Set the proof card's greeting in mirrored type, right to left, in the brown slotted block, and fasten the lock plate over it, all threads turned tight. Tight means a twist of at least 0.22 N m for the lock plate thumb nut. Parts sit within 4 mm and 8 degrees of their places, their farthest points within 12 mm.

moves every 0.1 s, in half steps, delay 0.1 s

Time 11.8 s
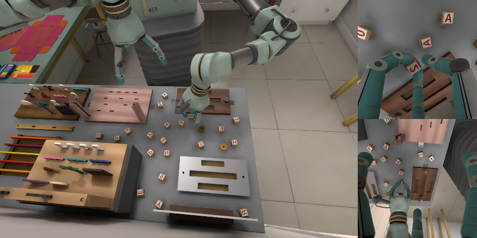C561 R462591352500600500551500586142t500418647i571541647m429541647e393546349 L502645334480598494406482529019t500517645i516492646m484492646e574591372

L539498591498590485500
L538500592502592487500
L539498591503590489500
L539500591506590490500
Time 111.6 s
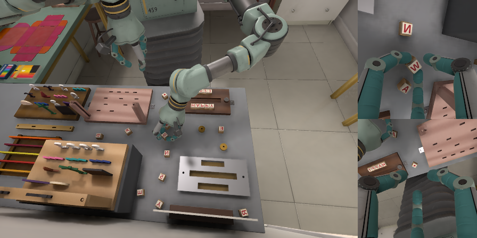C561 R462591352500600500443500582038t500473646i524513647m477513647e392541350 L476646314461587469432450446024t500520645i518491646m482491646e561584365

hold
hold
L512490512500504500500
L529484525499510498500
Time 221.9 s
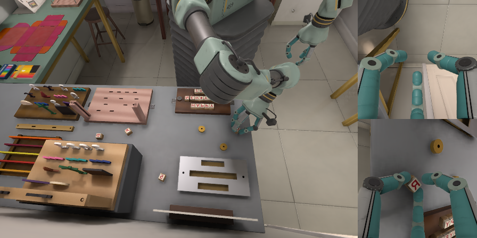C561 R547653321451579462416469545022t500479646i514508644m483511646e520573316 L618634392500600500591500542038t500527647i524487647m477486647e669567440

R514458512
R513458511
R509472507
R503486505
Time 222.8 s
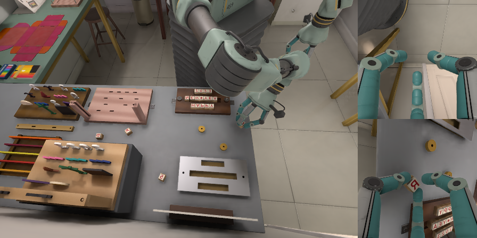C561 R550646323451579462416469545023t500479646i514508644m483511646e523568317 L618634392500600500591500542038t500527647i524487647m477486647e669567440

R487484529498514497500
R475484559494536494500e504500500
R464488589491556493500e508514502
R457490609488570495500e508526502
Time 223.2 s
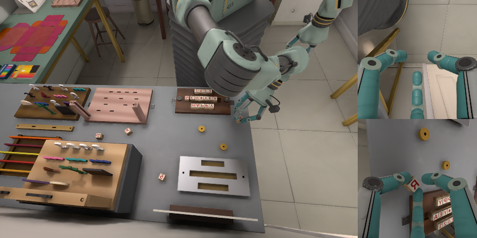C561 R547644330448579468423472557023t500479646i514508644m483511646e522568316 L618634392500600500591500542038t500527647i524487647m477486647e669567440

R452496616486574499500e504552502
R455494608485572502500t500504499m502494499e503556505
R460500593484564505500e500556504
R471504566487546505500e500544504
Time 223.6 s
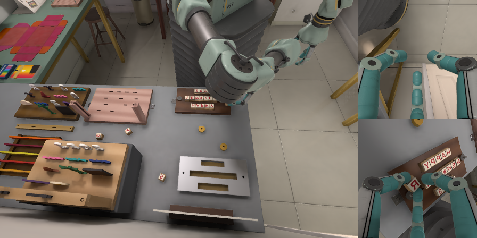C561 R538643354437577489461481590023t500479646i514508644m482510647e523578317 L618634392500600500591500542038t500527647i524487647m477486647e669567440

R484510540491530505500e499532503
R492508518497516502500
Rm505496498
R498498501
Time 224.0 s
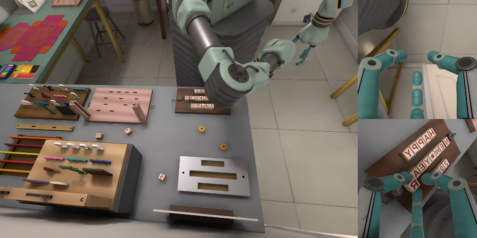C561 R536645359435575495474484595023t500479646i514508644m481510647e523583318 L618634392500600500591500542038t500527647i524487647m477486647e669567440

hold
hold
R496502500505496501500
R493506500509492504500
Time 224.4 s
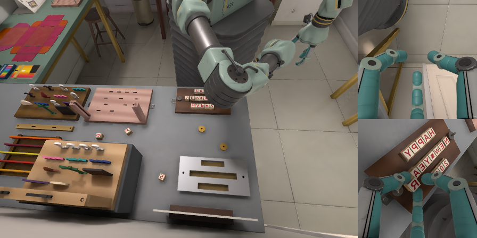C561 R536645359435575495474483595023t500479646i514508644m482511647e523583318 L618634392500600500591500542038t500527647i524487647m477486647e669567440

R493510500
R496512500503496501500
R498516501
R498516501500498500500
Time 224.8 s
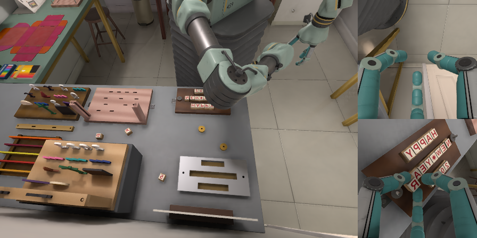C561 R535647358434575496471479593023t500479646i514508644m482511647e523584318 L618634392500600500591500542038t500527647i524487647m477486647e669567440

R495510503
R492504502
R489500502
R489500502
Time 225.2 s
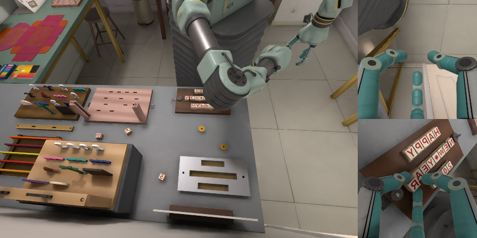C561 R534649359433575495470479593023t500479646i514508644m482511647e522585318 L618634392500600500591500542038t500527647i524487647m477486647e669567440

R492500502
R495502503
hold
R499504503
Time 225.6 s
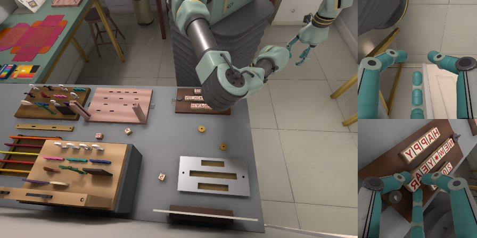C561 R533650359434575495470479593023t500479646i514508644m482511647e521586318 L618634392500600500591500542038t500527647i524487647m477486647e669567440

R500502504t500503499m503495498
R499502505502500499500
R499502503509500499500
R499504498518500499500i500500501m502496499
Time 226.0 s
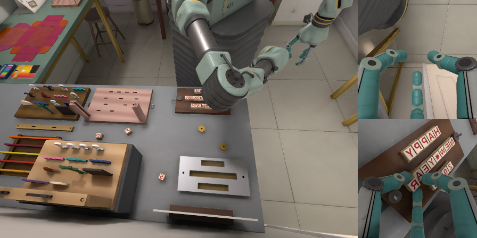C561 R533650359434575497470478593023t500478646i514508644m483510646e521586318 L618634392500600500591500542038t500527647i524487647m477486647e669567440

R499506494524500497500i499499500m503496498
R498508492526500496500m502496499
hold
Ri500500501m502496499
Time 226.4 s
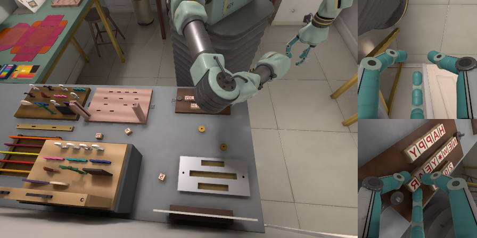C561 R533652358435576507470466589023t500478647i514508644m482510646e517587317 L618634392500600500591500542038t500527647i524487647m477486647e669567440

Ri501501501
R498498501500500500500t500503499m502497499
Rt500502499i502501500
Rm501498499
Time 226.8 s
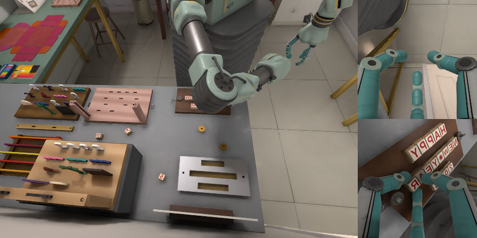C561 R533652358435576508470465589024t500479647i514508645m482510647e515587317 L618634392500600500591500542038t500527647i524487647m477486647e669567440

Rt500501500i500500501m500499500
R497496502t500499500i499500500m499500500
R497494502t500498500i501500500m498501500
R497492502t500496500i503501500m497501500
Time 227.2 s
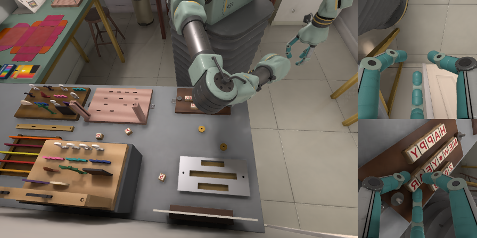C561 R533652358435576508470465589026t500477647i515509645m481511647e515587317 L618634392500600500591500542038t500527647i524487647m477486647e669567440

R497484502t500495500i504502500m496502500
R497474502t500497500i506504501m496502500
R499456503t500498500i506504501
R499444503
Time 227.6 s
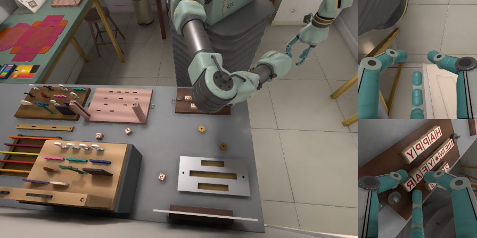C561 R532647358435576508470465589036t500473647i520512646m477513647e515584316 L618634392500600500591500542038t500527647i524487647m477486647e669567440

R501438502
R498444501
R498464501
R498482501
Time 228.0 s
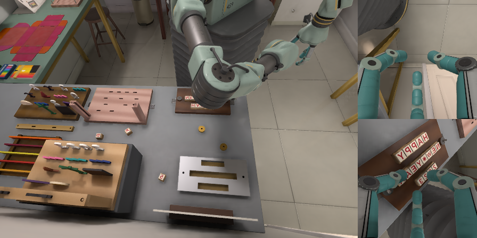C561 R533638358435576508470465589038t500473647i523513646m476513647e514579315 L618634392500600500591500542038t500527647i524487647m477486647e669567440

hold
hold
hold
B498497495
B491488482
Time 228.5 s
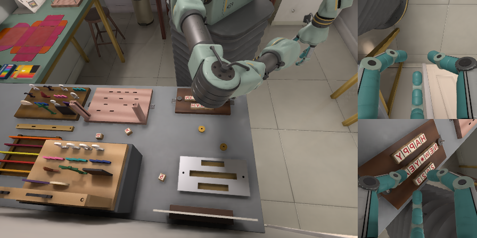C561 R533637358435576508470465589038t500473647i523513646m476513647e513577315 L618634392500600500591500542038t500527647i524487647m477486647e668567439

B480476464
B472466449
B467461441
B467461441
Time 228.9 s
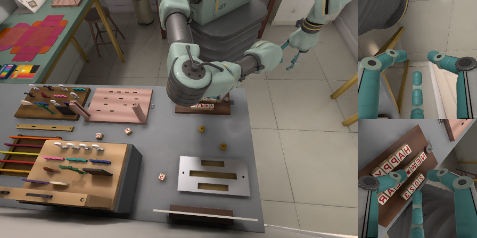C561 R509637359436575515480465591038t500473647i523513646m476513647e478577320 L598634383500600500595500531038t500527647i524487647m477486647e649567421

B472466449
B481477464
B492490483
hold
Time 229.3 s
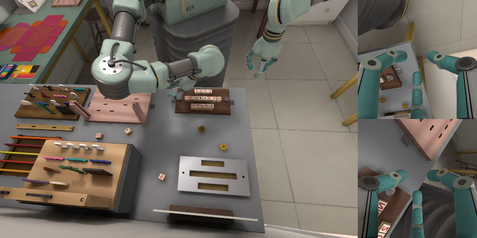C561 R479637364440576524492465593038t500473647i523513646m476513647e453577327 L570633376501600500598499518038t500527647i524487647m477486647e633567411

hold
hold
hold
R487498505
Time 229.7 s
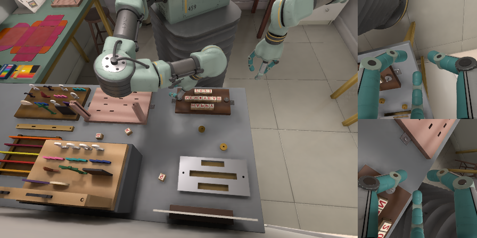C561 R482637363438575524493465593038t500473647i523513646m476513647e453577327 L574635376500600500598500519038t500527647i524487647m477486647e633567410

hold
hold
hold
hold
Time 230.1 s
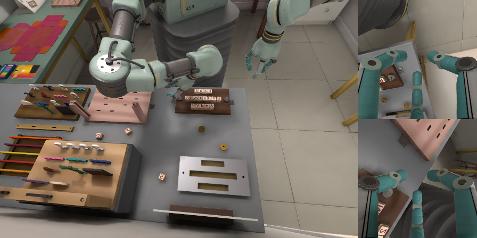C561 R480637364439576524493465593038t500473647i523513646m476513647e452577327 L572634376500600500598500518038t500527647i524487647m477486647e633567410

hold
hold
R506494487501496495500t500497500i504502500m498502499
R517492467505490488500
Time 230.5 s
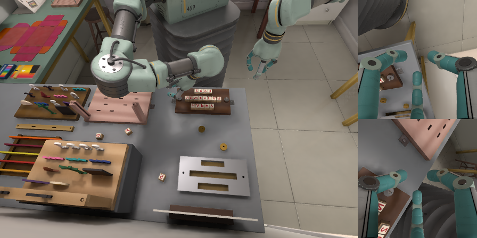C561 R481637364439576523492465593039t500473647i523513647m476513647e453577327 L572634376500600500598500518038t500527647i524487647m477486647e633567410

R538494431510478478500
R554500406514468469500i501501500m499501500
R566504384515460459500
R569504376514456457500
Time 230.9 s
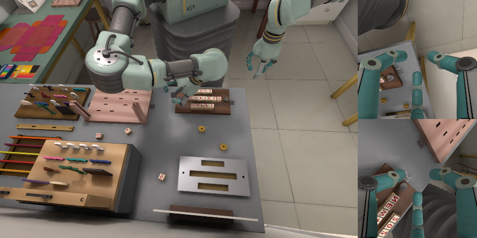C561 R489637350448583521473461588045t500470647i526515647m474515646e452570326 L572634376500600500598500518038t500527647i524487647m477486647e633567410

R569506373511452456500
R569506373507450456500
R571506372505448458500
R571506372502448457500
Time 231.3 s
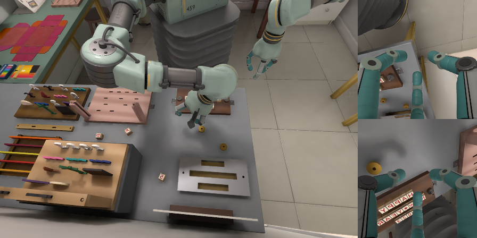C561 R502639325468593514438467571045t500470647i526515647m474515646e454567326 L572634376500600500598500518038t500527647i524487647m477486647e633567410

R571506372499448459500
R569508373497446460500
R571508372494446462500
R570510375491446461500
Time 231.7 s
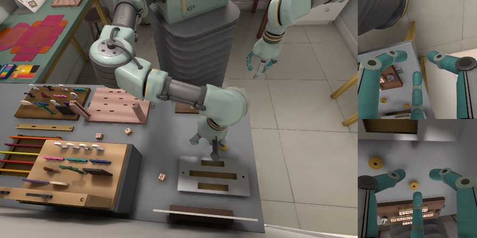C561 R514641304486599508414484549045t500470647i526515647m474515646e459568326 L572634376500600500598500518038t500527647i524487647m477486647e633567410

R563514386489452465500
R554516403487458470500
R537522436490468478500
R522522466492478486500
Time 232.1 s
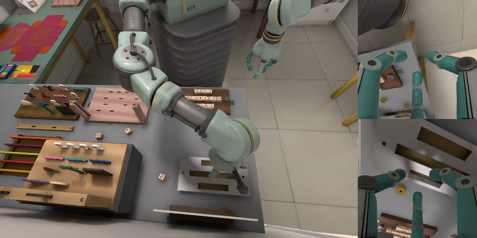C561 R528644279508600501402508517045t500470647i526515647m474515646e472574327 L572634376500600500598500518038t500527647i524487647m477486647e633567410

R507516489
R502506499496496498500
hold
R498498504499500498500
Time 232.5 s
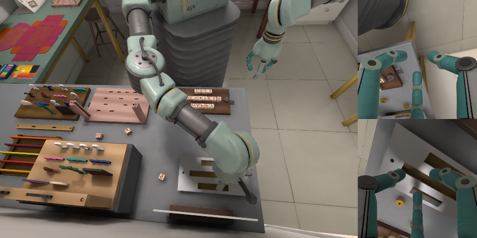C561 R530647276513599499401513510045t500470647i526515647m474515646e474577327 L572634376500600500598500518038t500527647i524487647m477486647e633567410

hold
Rm499500500
Rt500492502i507504502m493504502
Rt500478505i521512505m479512505
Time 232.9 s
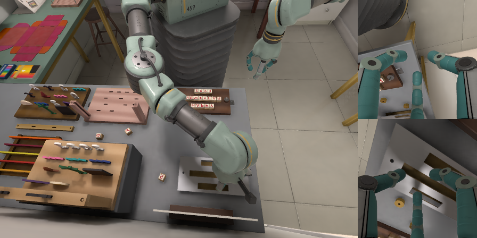C561 R530647276513599499401513510045t500470647i526515647m474515646e473577327 L572634376500600500598500518038t500527647i524487647m477486647e633567410

Rt500462503i531518503m467519503
Rt500460499i537521498m466519499
Rt500472496i527515495m473515495
Rt500484496
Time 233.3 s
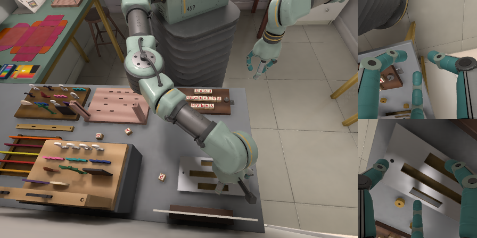C561 R530647276513599499401513510114t500434651i555532651m444532651e473577327 L572634376500600500598500518038t500527647i524487647m477486647e633567410

Rt500492498
Rt500495498
Rt500498499m499501500
R499498505t500501500
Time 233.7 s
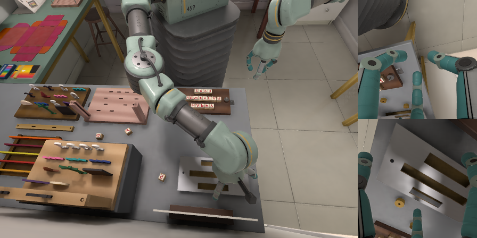C561 R530647276513599499401513510142t500417647i570540647m429541646e473577327 L572634376500600500598500518038t500527647i524487647m477486647e633567410

R500506507
R500518507
R500526507
R499528505
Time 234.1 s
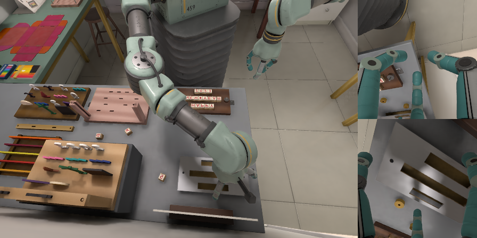C561 R530649276513599499401513510142t500418647i571541646m429541647e473579328 L572634376500600500598500518038t500527647i524487647m477486647e633567410

R498522504
R498516504
R498508504
hold
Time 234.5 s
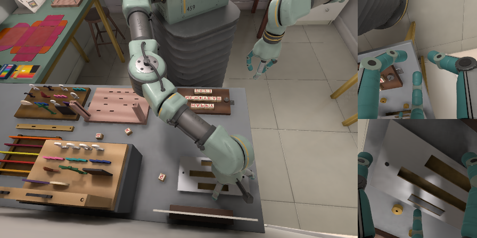C561 R530654277513599499401513510142t500418647i571541646m429541647e474581328 L572634376500600500598500518038t500527647i524487647m477486647e633567410

hold
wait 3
R497496506
hold
hold
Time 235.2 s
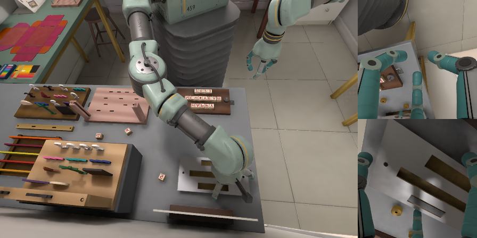C561 R530654277513599499401513510142t500418647i571541646m429541647e473581328 L572634376500600500598500518038t500527647i524487647m477486647e633567410

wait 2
Rt500509500i492496500m508496500
Rt500512500i489494500m511494500
Rt500511500i490494500m510494500
Rt500508499i502502500m498502500
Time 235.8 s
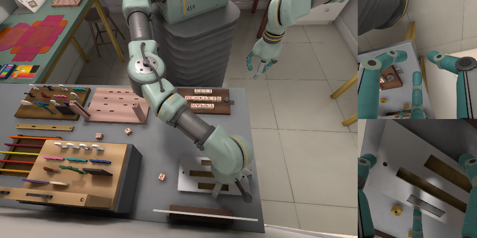C561 R529654277513599499401513510133t500428647i566537646m434537646e473581328 L572634376500600500598500518038t500527647i524487647m477486647e633567410

Rt500502500i496500501m504500501
Rt500497501i489496503m510496503
Rt500502502i481490503m519490503
Rt500511503i473486503m527486503
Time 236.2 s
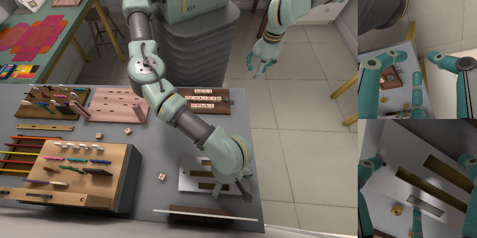C561 R529654277513599499401513510131t500430648i565536646m434536646e473581328 L572634376500600500598500518038t500527647i524487647m477486647e633567410

Rt500512502i473487503
hold
Rm526492503
hold
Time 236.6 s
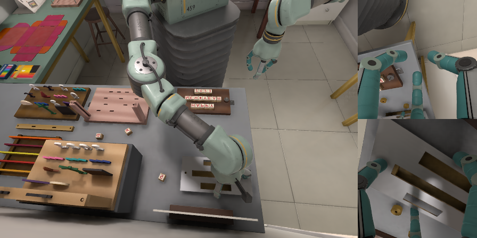C561 R529654277514599499401514510119t500440650i565528647m435530647e473581328 L572634376500600500598500518038t500527647i524487647m477486647e633567410

hold
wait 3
R498494504
R498490504
R498482504
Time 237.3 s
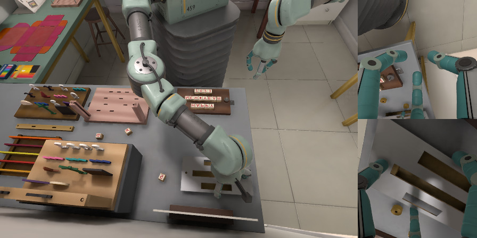C561 R529654277514599499401514510118t500441650i565528647m435529647e473581328 L572634376500600500598500518038t500527647i524487647m477486647e633567410

R498470504t500502500
R498462504
R500458504
R500460504
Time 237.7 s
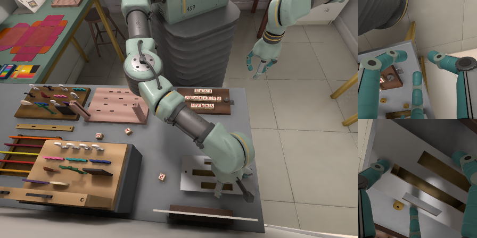C561 R529649277513599499401514510117t500442650i565527647m435529647e472578327 L572634376500600500598500518038t500527647i524487647m477486647e633567410

R499466505
R498476504
hold
hold
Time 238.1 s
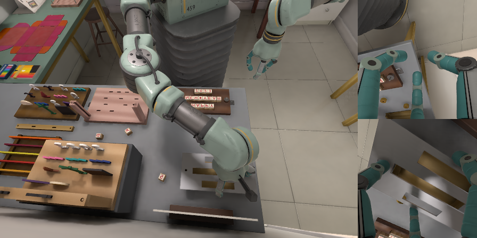C561 R529644277513599499401513510117t500443650i565527647m435528647e471575327 L572634376500600500598500518038t500527647i524487647m477486647e633567410

hold
R497492515t500503500i470493501m530492502
R496488533t500504500i469492501
R493488560m531492502e458502495
R491492584m531492502
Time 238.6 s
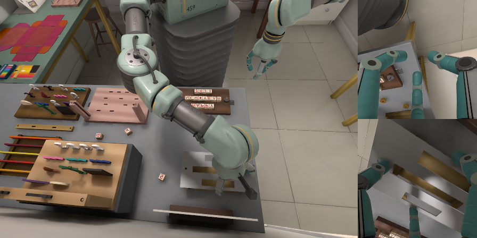C561 R529643280513599499401513510114t500445650i564526647m434528647e466574326 L572634376500600500598500518038t500527647i524487647m477486647e633567410

R491496603
R491500610
R492498612502500499500
R492498609t500499500i471494501m530493502
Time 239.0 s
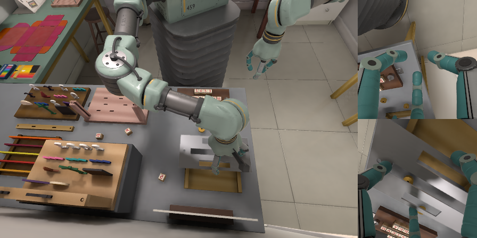C561 R528643298514599498401514510113t500446650i564526647m434527647e454575327 L572634376500600500598500518038t500527647i524487647m477486647e633567410

R492498609501500497500m529494502
R493500611t500498500i472495502
R492500612i473496502m528495502
R492500612t500498500m527495502
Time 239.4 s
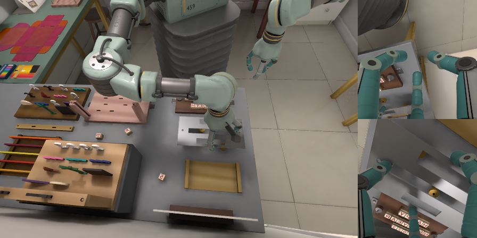C561 R527644319515599498402515510114t500445650i564526647m434527647e448576327 L572634376500600500598500518038t500527647i524487647m477486647e633567410

R491500610i474496502
R491500610502500499500
R491500610i473496502
R491500607m528495502
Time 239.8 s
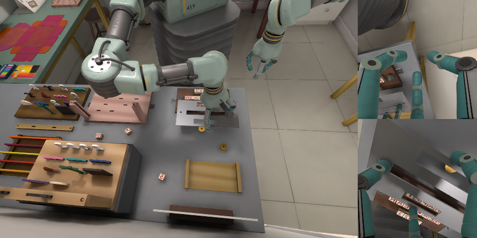C561 R526644339516599498402516510115t500444650i564526647m434527647e448578327 L572634376500600500598500518038t500527647i524487647m477486647e633567410

R492502600t500501500i472495502
R492506586502502499500m529494503
R495512559m529494502
R498514532
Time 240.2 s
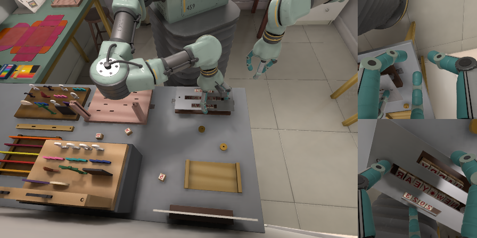C561 R524645357516599498402517511115t500444650i564526647m434527647e452582328 L572634376500600500598500518038t500527647i524487647m477486647e633567410

R498510513
hold
hold
hold
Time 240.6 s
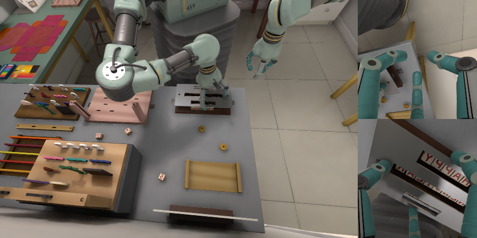C561 R524648359516599499402516511115t500444650i564526647m434527647e453583328 L572634376500600500598500518038t500527647i524487647m477486647e633567410

hold
hold
R500498500
R501498497
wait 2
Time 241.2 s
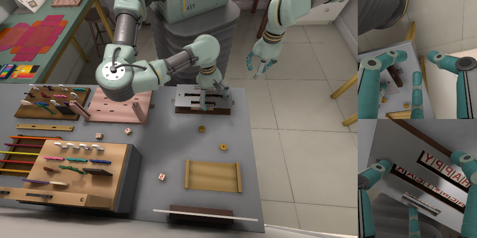C561 R524648358516599499402516511115t500444650i564526647m434527647e453583328 L572634376500600500598500518038t500527647i524487647m477486647e633567410

R499496503
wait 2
R498498504
R497500502
R494504501499500498500
hold
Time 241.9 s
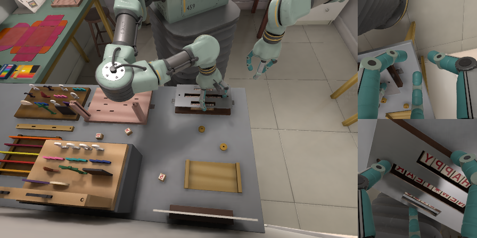C561 R524648358517599499402517511115t500444650i564526647m434527647e452584328 L572634376500600500598500518038t500527647i524487647m477486647e633567410

R497502502
R499502503
R501506502
R501506502
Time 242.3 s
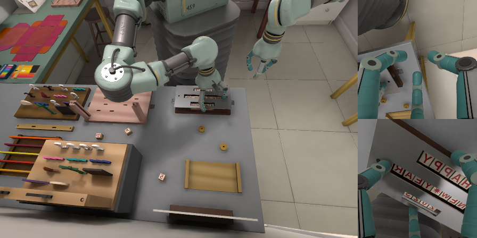C561 R524650359517598499402517511115t500444650i564526647m434527647e452585328 L572634376500600500598500518038t500527647i524487647m477486647e633567410

R501506502
R499506503
R499506503
R499506503
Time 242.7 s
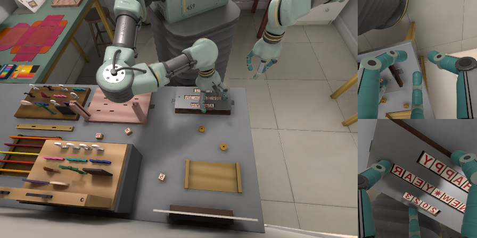C561 R524651358517598498402517511115t500444650i564526647m434527647e452586328 L572634376500600500598500518038t500527647i524487647m477486647e633567410

hold
hold
R498498501
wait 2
R497496502499500491500
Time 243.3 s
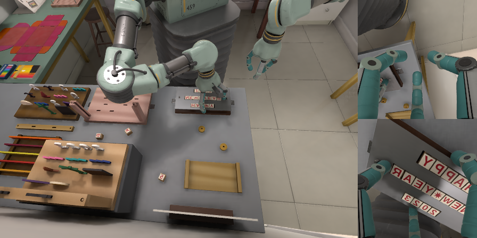C561 R524652358517598499402517511115t500444650i564526647m434527647e452587328 L572634376500600500598500518038t500527647i524487647m477486647e633567410

R495496503499500482500t500499501i473493502m527492502
R493496504497500479500t500493500i481497503m520496503
R494494501498500480500t500483499i496506503m505505503
R497492502t500478497i506512500m495511500
